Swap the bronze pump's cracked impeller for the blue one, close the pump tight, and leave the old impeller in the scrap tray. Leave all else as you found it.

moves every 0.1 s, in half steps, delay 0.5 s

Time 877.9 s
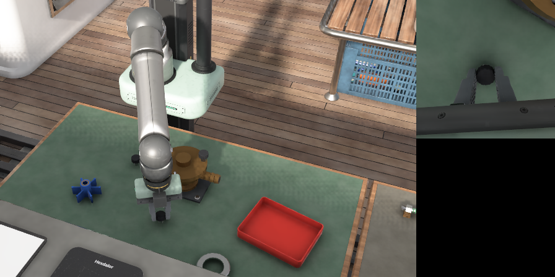C541 R471767473500600500599500515025e459673556

hold
hold
hold
hold
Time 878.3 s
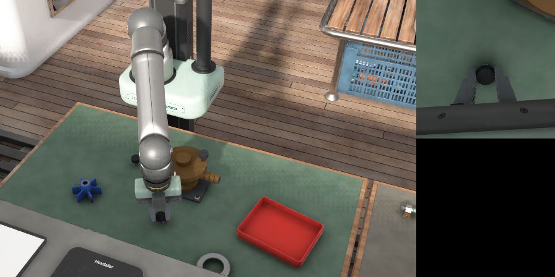C541 R470767473500600500599500512026e459674555

R500476500500544500500
R502450501500588500500
R506424506500600500500
R509408512502602501500
R518404528502602501500
R531414542500602500500
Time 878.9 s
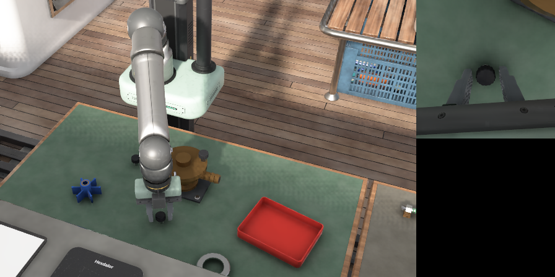C541 R470767473500600500600500507038e459674555

R544434559500602500500
R554458573500602500500
R560480579502602501500
R561494584502602501500
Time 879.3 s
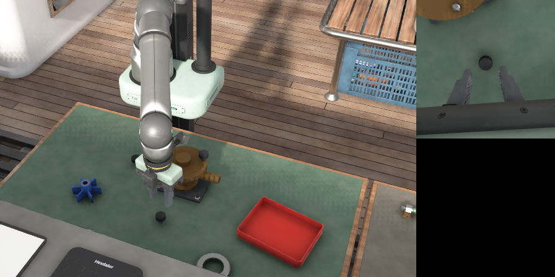C541 R472749475500600500576500435038e465667561

R561504584500602500500
R559508580500602500500
R544526559502602501500
R527542537502602501500
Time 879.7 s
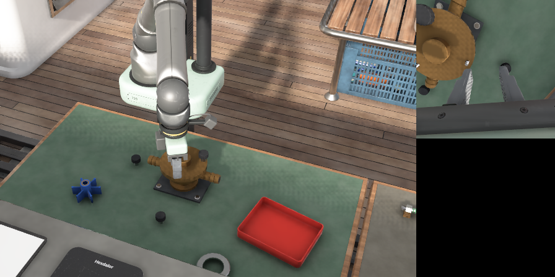C541 R483736489500600500508500400038e473655574

R511542516500590500500
R504532505500574500500e538516502
R500518500500544500500e531514500
hold
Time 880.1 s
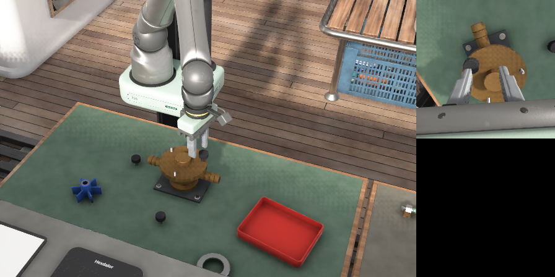C541 R496737507500600500435500424038e481647589

hold
hold
R500500500500500500462
hold
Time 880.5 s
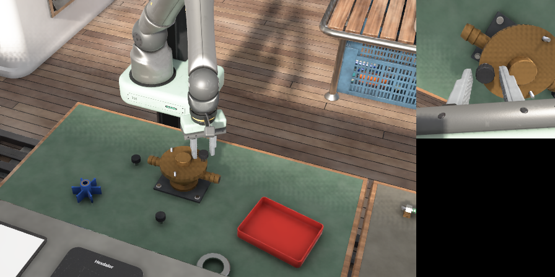C541 R498746510500600500403500477038e489649592

hold
hold
hold
hold
R500500500500458500500
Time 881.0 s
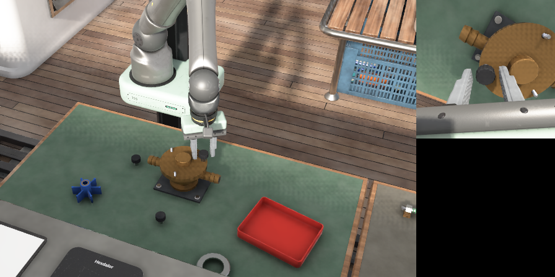C541 R498746510500600500402500479027e490649592

R500500500500416500500
R500498500500400500500
R500498500500396500500
R500498500500392500500
R500498500500392500500
R500498500500392500500
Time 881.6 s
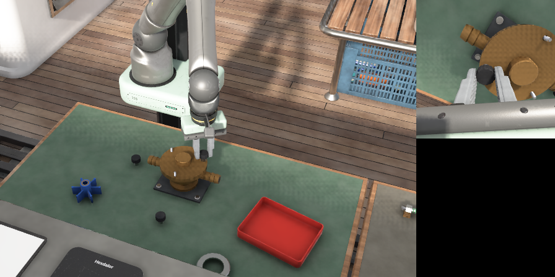C541 R498746510500600500406500466025e489649592

R502498501500392500500
R502498501500392500500
R502498501500392500500
R502496501501392498500
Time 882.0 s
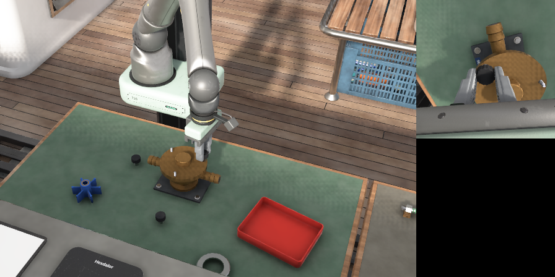C541 R498746510500600500458500409025e483647590

R502496501501392498500
R502496501500392500500
R501496503500392500500
R501496503500392500500
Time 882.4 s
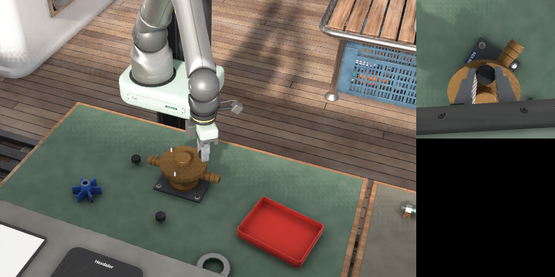C541 R498746510500600500539500408025e477646588

R499496502502392501500
R499496502502392501500
R499494502502392501500
R499494502500392500500e484500495
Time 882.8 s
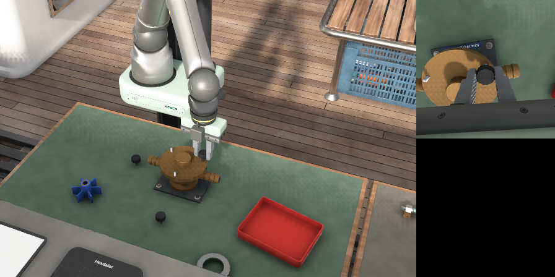C541 R498746510500600500594500467025e472646586

R499494502500392500500
R499494502500392500500
R499494502500392500500
R499494502500392500500
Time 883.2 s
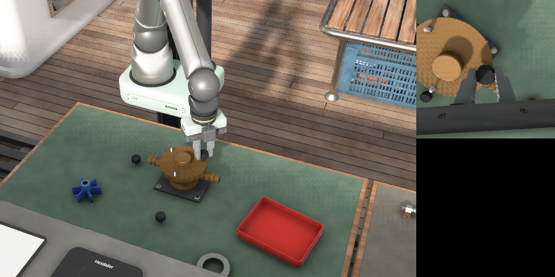C541 R498746510500600500588500547025e467646584

R497494501500394500500
R497494501500394500500
R498492499500392500500
R498492499500392500500
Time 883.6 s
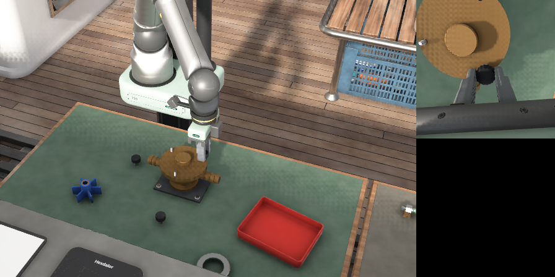C541 R498746510500600500524500597025e462646583

R498492499500392500500
R498492499500392500500
R498492499500394500500
R500492500500398500500
